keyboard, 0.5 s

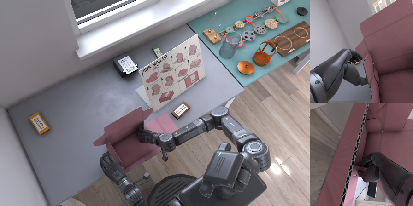R 6 1405 512, -8 73 68, -99 3 -14, 0, tips 15 44 122, 25 56 125, 4 55 124, -12 55 120, -27 54 108. L -147 1302 330, -31 71 63, 58 67 -46, 67, tips 14 -7 125, 21 -90 125, 4 -89 125, -13 -90 122, -28 -90 109. Base. Camera 1428, 4 89 45, 100 -5 0

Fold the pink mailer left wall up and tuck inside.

R> a1 L> a1 f17 s2 k3 e2 l1 z4 thumb 1 2 -1
